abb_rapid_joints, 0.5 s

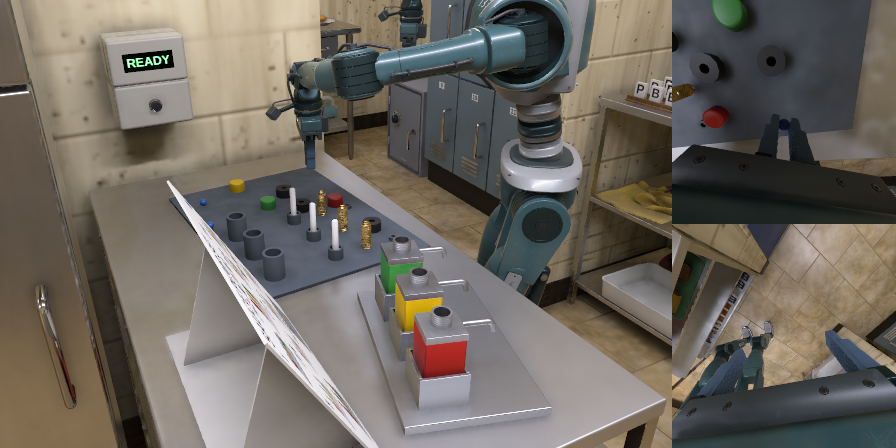R joints -4 101 5 124 100 -84 34, 332 -380 1088, 0 0 -100, 0 -100 0, 110. L joints 83 27 -98 85 85 -78 82, 501 111 954, 0 -1 -100, 40 -92 1, 14. Torso joints 489. Base. Camera 102 1427 1475, 22 -87 -45, -97 -24 -2
T_ROB_R: MoveAbsJ [-4.3,101.5,4.5,124.1,99.7,-83.7,34.4], vmax, fine, tool0;
T_ROB_R: g_MoveTo 110.0;
T_ROB_L: MoveAbsJ [82.8,27.4,-98.0,85.2,84.7,-77.6,82.5], vmax, fine, tool0;
T_ROB_L: g_MoveTo 14.5;
Set_torso [488.6];
Set_base [0.0,0.0,0.0];

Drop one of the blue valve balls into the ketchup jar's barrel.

T_ROB_R: MoveAbsJ [-4.0,101.6,4.7,124.0,100.0,-84.0,34.4], vmax, fine, tool0;
T_ROB_L: MoveAbsJ [87.8,50.8,-99.0,106.4,86.2,-79.8,79.8], vmax, fine, tool0;
T_ROB_L: g_MoveTo 10.6;
Set_torso [485.9];
Set_base [-0.2,0.1,0.0];
